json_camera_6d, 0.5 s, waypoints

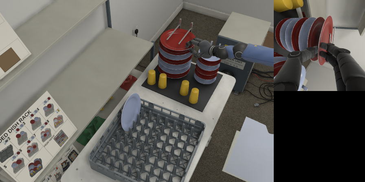R 332 -276 1807, -56 -24 79, -28 -85 -45, 0, tips 0 -11 176, 15 10 177, -15 10 178. Base. Camera 2219, -1 -66 -75
{"arm": {"position": [0.332, -0.276, 1.807], "rotation": [-0.781, 0.475, -0.406, -0.281, -0.847, -0.451], "gripper": 0.000, "thumb": [0.000, -0.011, 0.176], "index": [0.015, 0.010, 0.177], "middle": [-0.015, 0.010, 0.178]}, "base": [0.000, 0.000, 0.000]}

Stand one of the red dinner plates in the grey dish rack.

{"arm": {"position": [0.361, -0.258, 1.727], "rotation": [-0.776, 0.480, -0.409, -0.308, -0.854, -0.419], "gripper": 0.000, "thumb": [0.000, 0.014, 0.162], "index": [0.015, -0.009, 0.168], "middle": [-0.015, -0.010, 0.168]}, "base": [0.000, 0.000, 0.000]}
